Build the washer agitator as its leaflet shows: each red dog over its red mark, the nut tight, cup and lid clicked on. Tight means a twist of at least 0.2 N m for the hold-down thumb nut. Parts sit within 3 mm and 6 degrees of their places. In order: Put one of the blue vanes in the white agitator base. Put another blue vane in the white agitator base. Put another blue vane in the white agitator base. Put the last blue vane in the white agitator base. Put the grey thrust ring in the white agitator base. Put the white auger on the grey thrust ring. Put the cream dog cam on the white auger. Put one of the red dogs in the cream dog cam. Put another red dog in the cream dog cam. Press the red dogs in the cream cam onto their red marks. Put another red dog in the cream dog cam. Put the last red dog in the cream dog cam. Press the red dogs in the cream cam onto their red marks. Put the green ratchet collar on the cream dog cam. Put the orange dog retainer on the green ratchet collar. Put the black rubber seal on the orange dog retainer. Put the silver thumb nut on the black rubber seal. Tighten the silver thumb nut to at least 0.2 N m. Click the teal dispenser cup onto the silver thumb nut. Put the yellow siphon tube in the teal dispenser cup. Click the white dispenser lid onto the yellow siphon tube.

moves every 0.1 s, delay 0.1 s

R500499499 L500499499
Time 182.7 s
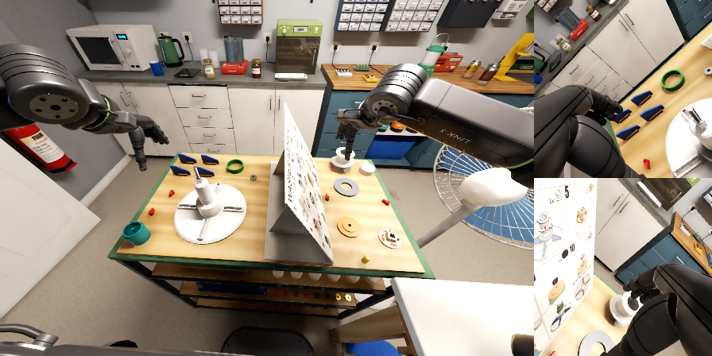C545 R554573354500600500506500600081t513490603i518589604m503589605r489590602l476588586e610544282 L434564334500600500494500400080t513510603i518411604m503410605r489410602l476412586e382518254 E504545

hold
Li501500500r500509501l500502501
Lm501500500r500536496l502520506
Li502500500m502500500r502553473l505545497
Lr502543457l506551473
Lr502519463l503531461
Ll501509472
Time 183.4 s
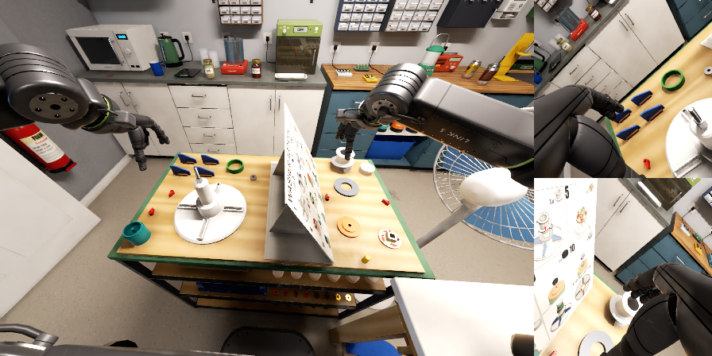C545 R554573354500600500506500600081t513490603i518589604m503589605r489590602l476588586e610544282 L434564334500600500494500400080t513510603i520411604m505410605r491467568l482466572e382518254 E504545

Ll500499487
Lr500499496l501499495
L499499499
L495498500500498499500r500500498
L486495502501495497500r500500499
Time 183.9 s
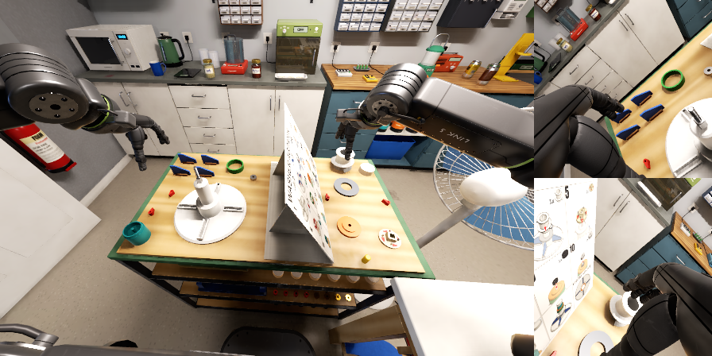C545 R554573354500600500506500600081t513490603i518589604m503589605r489590602l476588586e610544282 L434564334500600500494500400080t513511603i520411604m505410605r491466556l482467550e382519254 E504545

L476493504501491493500e492511490
L464491507501488490500e489517486
L454491508501485487500e487523483
L447494508500483483500e486530483
L443498508499483480500e485538485
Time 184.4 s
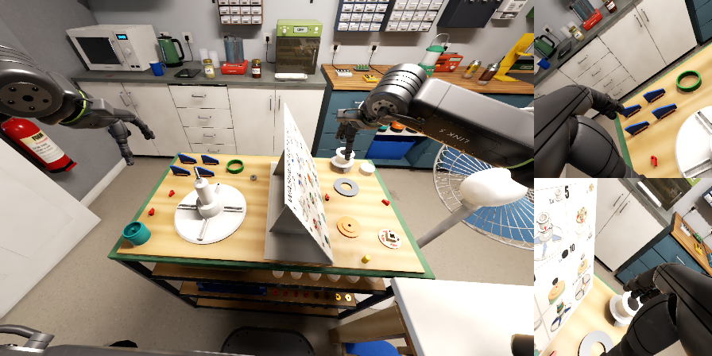C545 R554573354500600500506500600081t513490603i518589604m503589605r489590602l476588586e610544282 L422561337512599502509501400080t513511603i520411604m505410605r492467556l482467550e377527248 E504545

L442505509498483476500e486545490
L446514511497485473500e488553496
L455523515496487471500e491556506
R501500499 L469530521495491470500e496558518
L487534527494496470500e503557531
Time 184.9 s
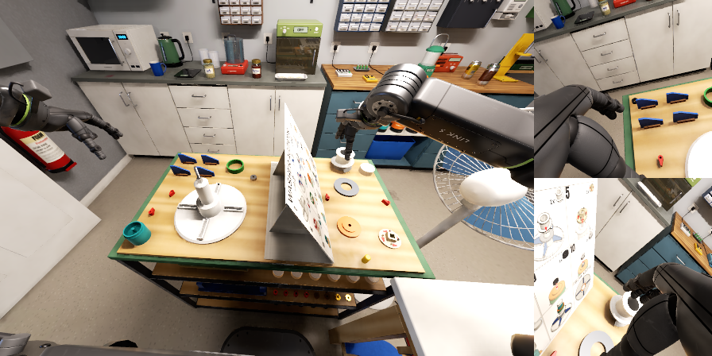C545 R554573354500600500506500600081t513490603i518589604m503589605r489590602l476588586e610544283 L401564342546588505528490405080t513511603i520411604m505410605r492467556l482467550e373548248 E504545

L507534534493502470500e510552544
L527530541493507473500e518545557
L545520548494512477500e525529566
L560510551495515483500e532515571
L569499551497518491500e538498573
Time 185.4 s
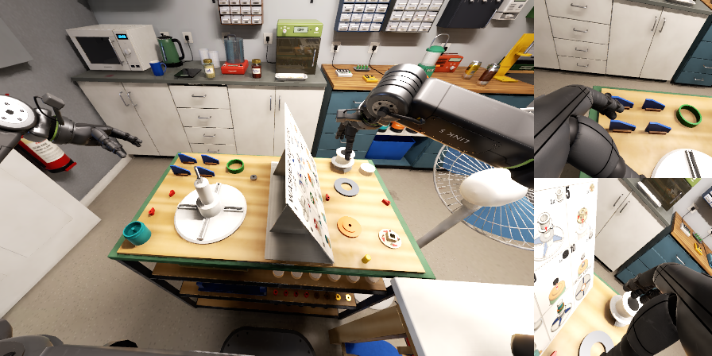C545 R554573354500600500506500600081t513490603i518589604m503589605r489590602l476588586e610544282 L408576357577564493515471405080t513511603i520411604m505410605r492467556l482467550e380564269 E504545

L571493550501519501500e543486570
L562492551506519514500e548472568
Re499500501 L544495553511516528500e550462560
L520496555516513541500e551455550
L497491553519510550500e549453540
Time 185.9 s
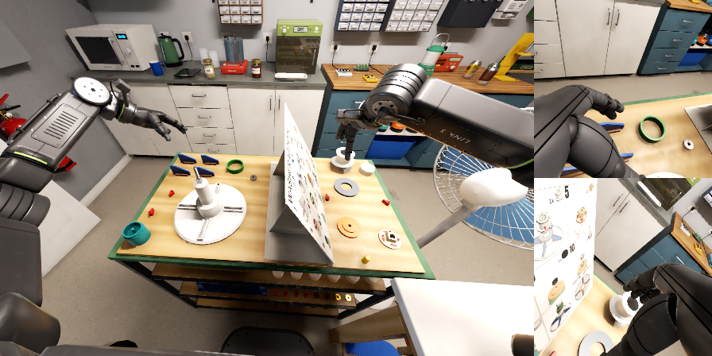C545 R554573354500600500506500600081t513490603i518589604m503589605r489590602l476588586e610544282 L431576378564573476493475404080t513511603i520411604m505410605r492467556l482467550e398554295 E504545

L479479548520508554500e546452530
L469466540518506553500e544454523
L465456531516504548500e538458515
L467452522513502542500
L472455515511501534500
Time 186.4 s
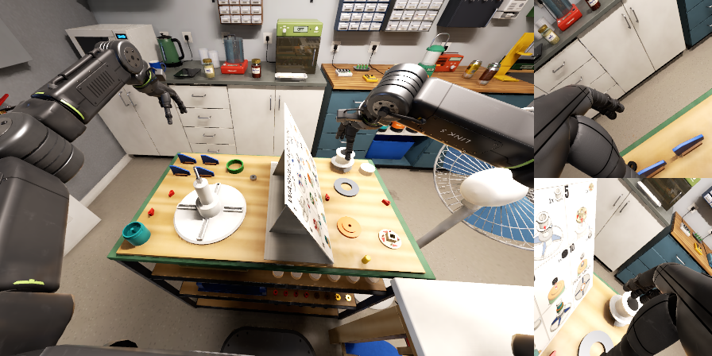C545 R554573354500600500506500600081t513490603i518589604m503589605r489590602l476588586e610544282 L419565397496600495494494400080t513511603i520411604m505410605r492467556l482467550e413537303 E504545

L480465509508501524500
L488478504505500515500
hold
L498496499501500503500
hold
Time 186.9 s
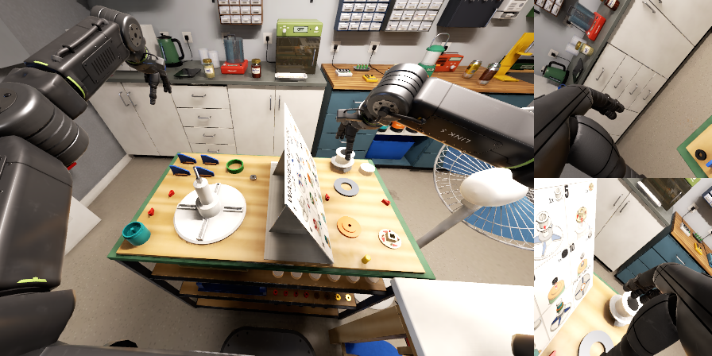C545 R554573354500600500506500600081t513490603i518589604m503589605r489590602l476588586e610544282 L413556400475597501494500400080t513511603i520411604m505410605r492467556l482467550e417532304 E504545

hold
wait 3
L500499497
L500499496
hold
hold
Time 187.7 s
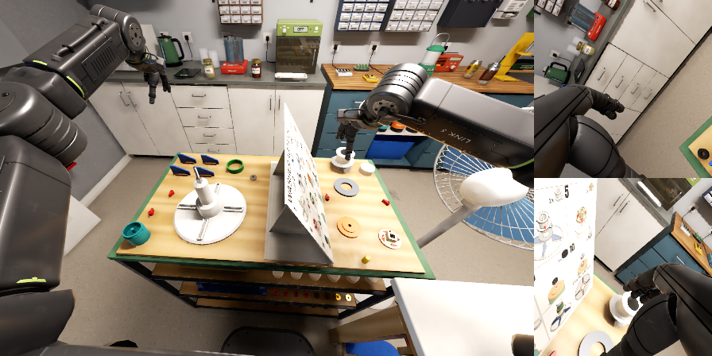C545 R554573354500600500506500600081t513490603i518589604m503589605r489590602l476588586e610544282 L413556400474597502494500400080t513511603i520411604m505410605r492467556l482467550e417532304 E504545

hold
hold
L500522497t500495501i500508501m500505500
L500545497t500490501i500513501m500511500e483517498
L500563498t500489501i500513500m500512500
L500569498t500488500i500511500m500512500
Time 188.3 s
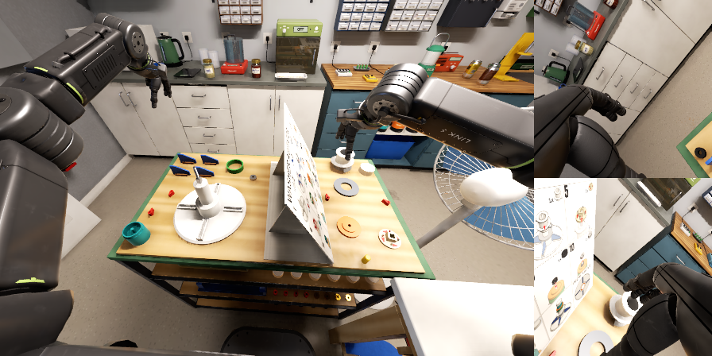C545 R554573354500600500506500600081t513490603i518589604m503589605r489590602l476588586e610544282 L413564400474596502494500400070t513503604i520422605m505418605r492467556l482467550e412536303 E504545

L500571498t500488500i500512500m500512500
L501571497t500488500i500512500m500512500
L500571497t500488500i500512500m500512500
L501569497t500489500i500505500m500511500
L500565498t500492500i500504500m500505500e503528504
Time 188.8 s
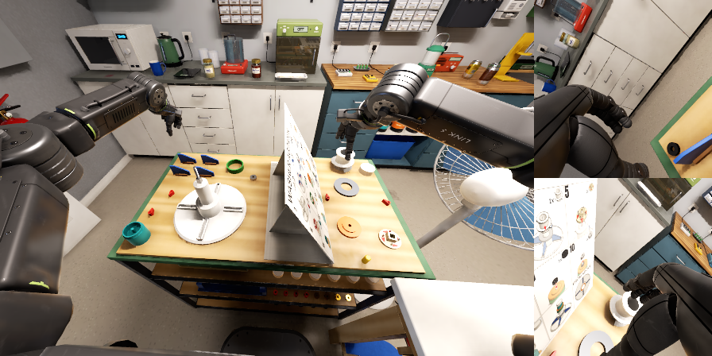C545 R554573354500600500506500600081t513490603i518589604m503589605r489590602l476588586e610544282 L413593400474597501494500400034t513485605i520440605m505437605r492467556l482467550e408549302 E504545

L500556498t500497500m500503500e506523504
L500538498i500502500m500502500
L501520498t501492498i499505499m500506498r500499498l500500499
Lt500499500i500501500m500501500r500499500l500501500
Li500499500m500499500
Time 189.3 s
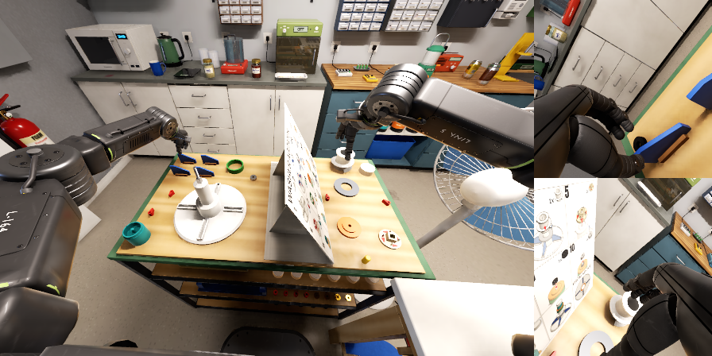C545 R554573354500600500506500600081t513490603i518589604m503589605r489590602l476588586e610544282 L413611399474597501494500400019t513476604i519445605m505445604r492466555l482467550e408555303 E504545

Lr500500501
hold
hold
hold
L500498499
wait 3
L501501499
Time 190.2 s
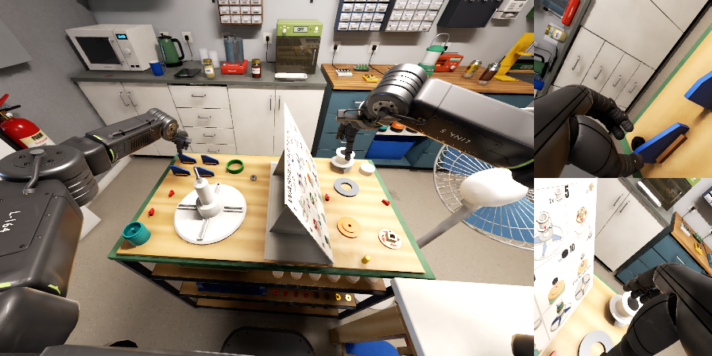C545 R554573354500600500506500600081t513490603i518589604m503589605r489590602l476588586e610544282 L413611400474597502494500400024t513479605i520443605m505443605r492466556l482468550e409555303 E504545

L501505499
L501512499
L501518499
L500521498
L500519498
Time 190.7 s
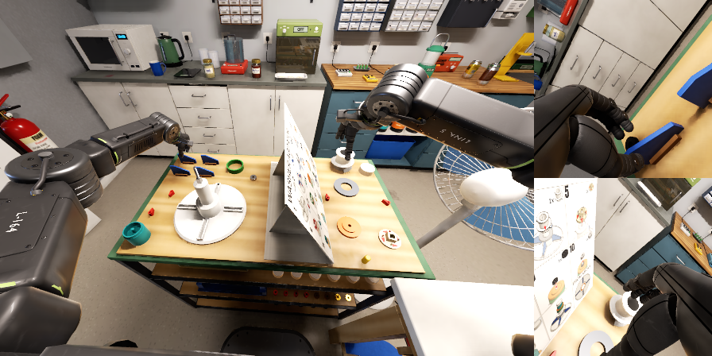C545 R554573354500600500506500600081t513490603i518589604m503589605r489590602l476588586e610544282 L413616400474597501493500400024t513479605i520443605m505443605r492466556l482468550e410557303 E504545

L500513498
hold
hold
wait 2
Lt500494500i500504500m500504500
hold
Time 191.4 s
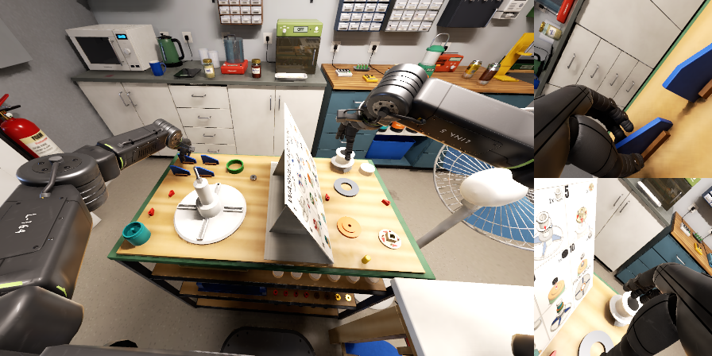C545 R554573354500600500506500600081t513490603i518589604m503589605r489590602l476588586e610544282 L413619400474597502494500400023t513479605i520443605m505443605r492466556l482468550e410559303 E504545

Lt500494500i500505500m500504500
Lt500495500i500505500m500504500
Lt500495500i500505500m500504500
Lt500495500i500505500m500505500
Lt500495500i500505500m500505500
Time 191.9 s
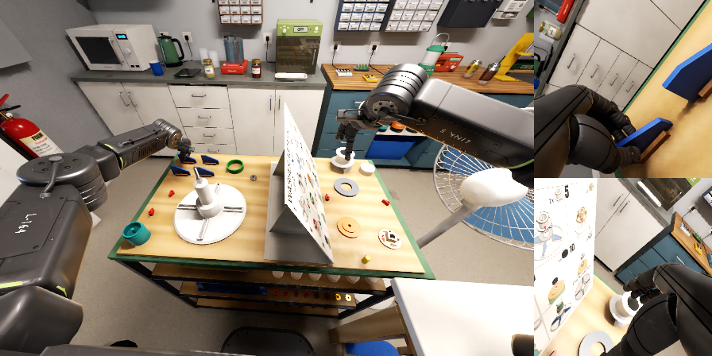C545 R554573354500600500506500600081t513490603i518589604m503589605r489590602l476588586e610544282 L413619400474597502494500400007t513470605i520451605m505450605r492466556l482468550e410559303 E504545

Lt500495500i500505500m500505500
Lt500500499i500500499m500503500
Lt500492497i499504499m500502499r500500499l500499499
Lt501484494i499506497m499505497r500500497l501500498
Lt502480492i498509497m499507496l501500498
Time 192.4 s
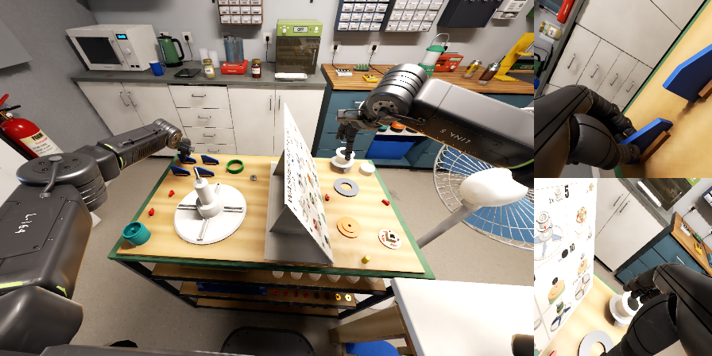C545 R554573354500600500506500600081t513490603i518589604m503589605r489590602l476588586e610544282 L413619400474597502494500400002t513468605i520453606m505453605r492466554l482467549e411559303 E504545

Li498509496r500500498l501500498
Lm500508495r500500498l501500498
Li498510496r500500498l500500498
Lm500508496r500500498l500500498
hold
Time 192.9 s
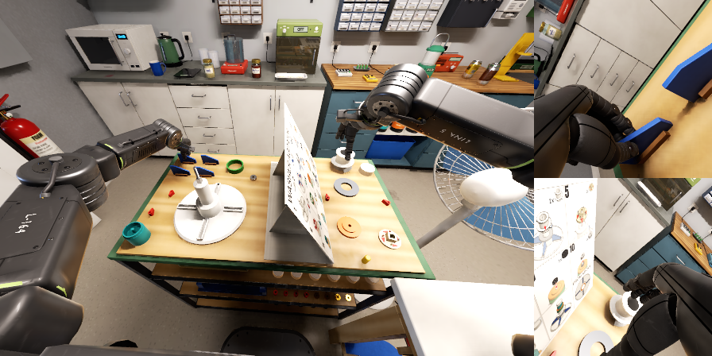C545 R554573354500600500506500600081t513490603i518589604m503589605r489590602l476588586e610544282 L413619400474597502494500400001t513467604i520453605m505453605r492466551l483467546e410559303 E504545

Lr500500498l500500498
L500497498
L498485497500501499500
L495470496500504498500r500499498l500499499
L490455494500507496500
L486445491499511494500
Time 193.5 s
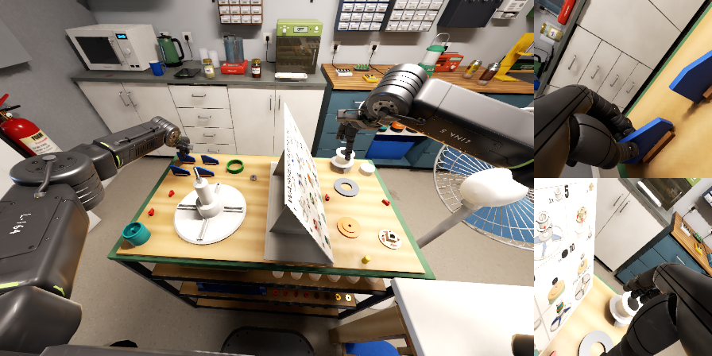C545 R554573354500600500506500600081t513490603i518589604m503589605r489590602l476588586e610544282 L412614399475597502491500400001t513467604i520453605m506453605r492466548l482467544e407556302 E504545

L483438490499514493500
L481436489498515492500
L480435489498516492500
L481435489498516492500
L480435489498516492500
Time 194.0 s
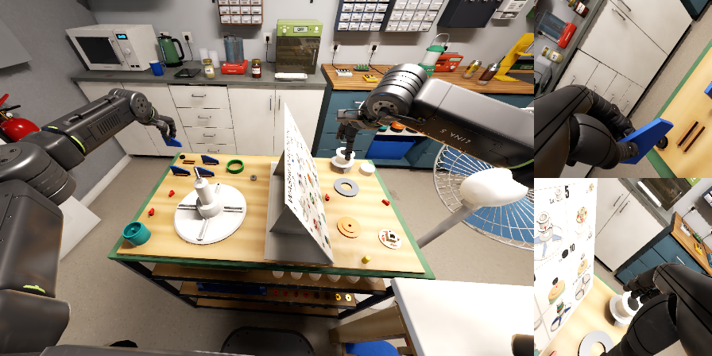C545 R554573354500600500506500600081t513490603i518589604m503589605r489590602l476588586e610544282 L404587396487599504471500404001t513467604i520453605m506453605r492465548l482466543e402549298 E504545

L482437489497516493500
L486444486497515494500
L492453483498514495500e542468519
L497464481498512496500e526476508
L502476479499509498500e488491491
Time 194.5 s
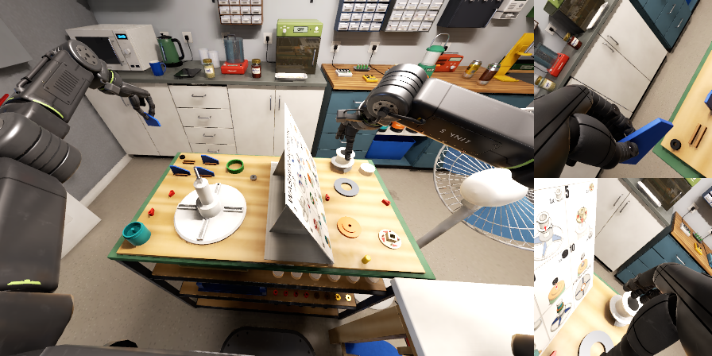C545 R554573354500600500506500600081t513490603i518589604m503589605r489590602l476588586e610544282 L399567392496600502453500412001t513467604i520453605m506453605r492465548l482466543e413538303 E504545

L506487477499507499500e464501478
L508496475499506499500
L509499476499505498500
L510499477498505498500
L515499471498507498500
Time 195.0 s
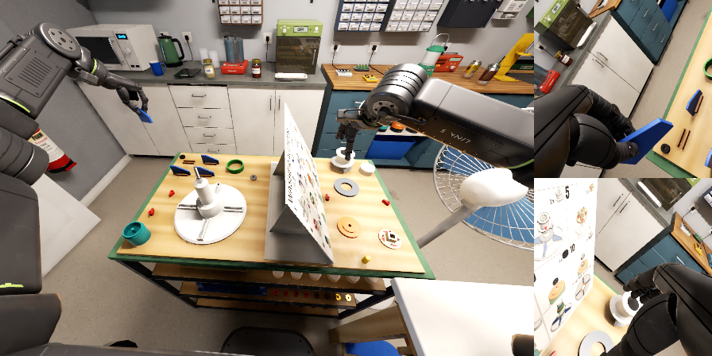C545 R554573354500600500506500600081t513490603i518589604m503589605r489590602l476588586e610544282 L401563384498600502445500417001t513467604i520453605m506453605r492465548l482466543e399539294 E504545

L521499458498510498500e467506469
L525499446498513498500e463507461
L528500439498515498500e465506458
L529501437498516498500e470509460
L530501437498516498500e475509463
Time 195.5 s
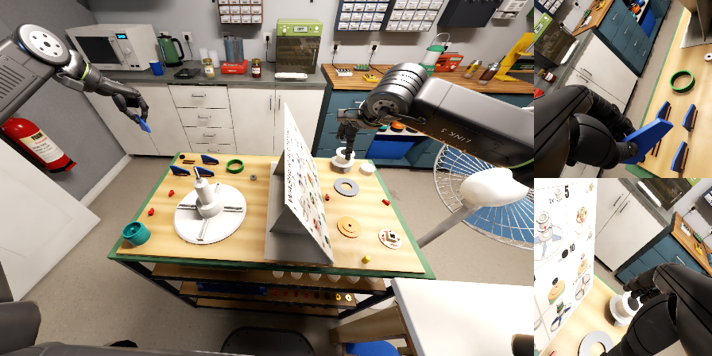C545 R554573354500600500506500600081t513490603i518589604m503589605r489590602l476588586e610544282 L410562366500600501432500426001t513467604i520453605m506453605r492465548l482466543e385541279 E504545

L531501438498516499500
L531500438499516499500
L531500437500516500500
L530500437500516500500
L530500437501516501500
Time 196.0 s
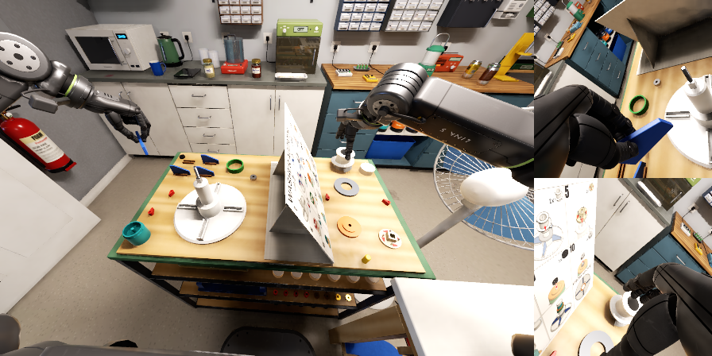C545 R554573354500600500506500600081t513490603i518589604m503589605r489590602l476588586e610544282 L422562342500600501418500443001t513467604i520453605m506453605r492465548l482466543e377545264 E504545

L530500437501516501500
L530502439502516501500
L530506443503516502500
L529517456504516502500t503483493m499509495r500499499l500499499
L527532473504516502500
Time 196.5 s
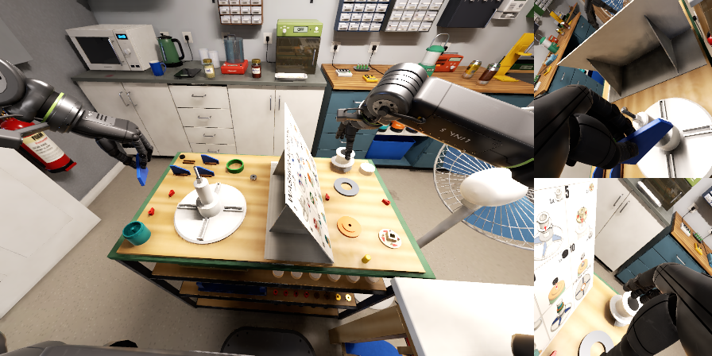C545 R554573354500600500506500600081t513490603i518589604m503589605r489590602l476588586e610544282 L433563319498600505407500462001t513467604i520453605m506453605r492465548l482466543e373548253 E504545

L525545489505516501500
L523555499506516501500
L522560504507516501500
L522562506507516501500
L522563507508516500500
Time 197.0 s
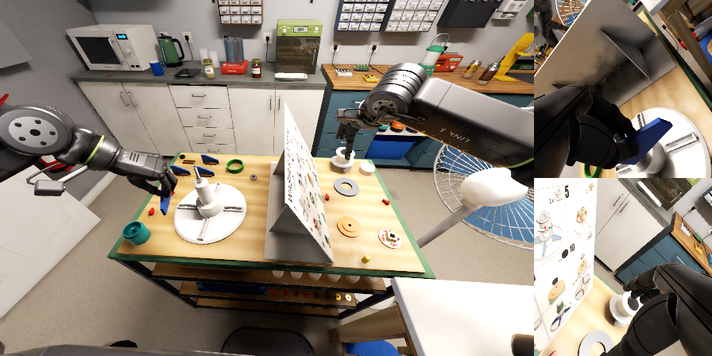C545 R554573354500600500506500600081t513490603i518589604m503589605r489590602l476588586e610544282 L443583316497599514401499484001t513467604i520453605m506453604r492464547l482465543e373551254 E504545

L522563507509516500500e504507520
L520561507508514500500e505508521
L517557505507512500500e506507521
L512544503505508500500
L507527501
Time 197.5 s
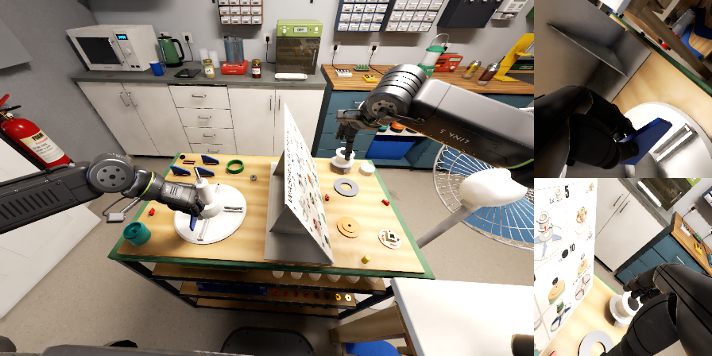C545 R554573354500600500506500600081t513490603i518589604m503589605r489590602l476588586e610544282 L451609320501597524400500505001t514467604i520453605m506453604r492464547l482465543e375555261 E504545

L503512499502502500500
hold
hold
hold
hold
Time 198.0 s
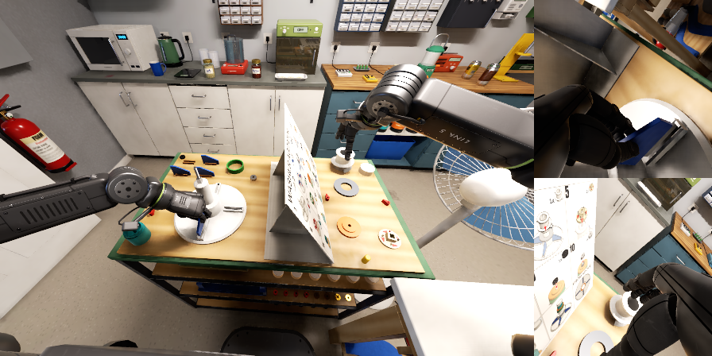C545 R554573354500600500506500600081t513490603i518589604m503589605r489590602l476588586e610544282 L452612320501597526400500506001t514467604i520453605m506453604r492464547l482465543e376555262 E504545

hold
L500500500
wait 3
L501500500498501500500
L500501501496502500500
L500506501495502500500
L500510501496502500500
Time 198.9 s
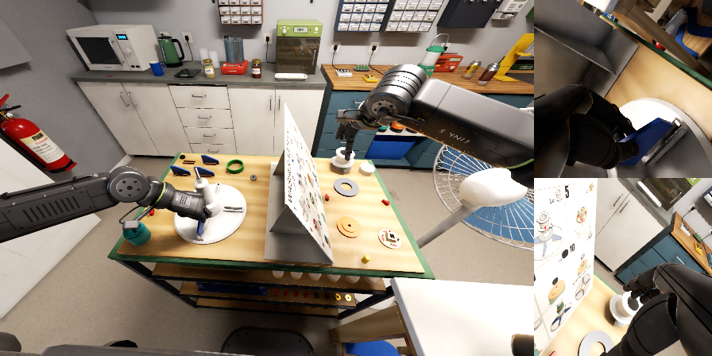C545 R554573354500600500506500600081t513490603i518589604m503589605r489590602l476588586e610544282 L452613320502597523400500508001t514467604i520453605m506453604r492464547l482465543e376555264 E504545

L500512500
L500511499
L500507499
Lt502482493m498508497r499499500
hold
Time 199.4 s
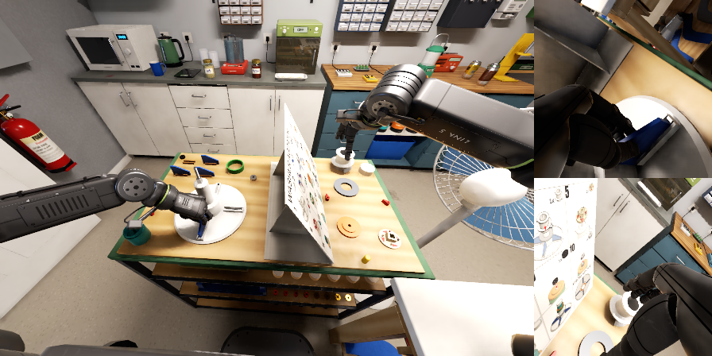C545 R554573354500600500506500600081t513490603i518589604m503589605r489590602l476588586e610544282 L452617321502598520400500509001t514467605i520453605m505454604r492464547l482465543e377556265 E504545

hold
L501501499 E506500
E525501
E554502
Lm501506497 E586504
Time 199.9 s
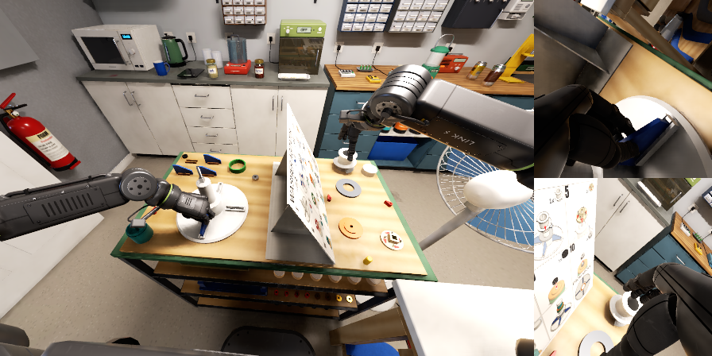C545 R561573351500600500512500599081t513490603i518589604m503589605r489590602l476588586e613544276 L457617323503598520401500515001t513467605i520454605m504454605r491464547l482465542e379556273 E507545

E615505
E637506
E650506
Lm499507496 E654506
E647506
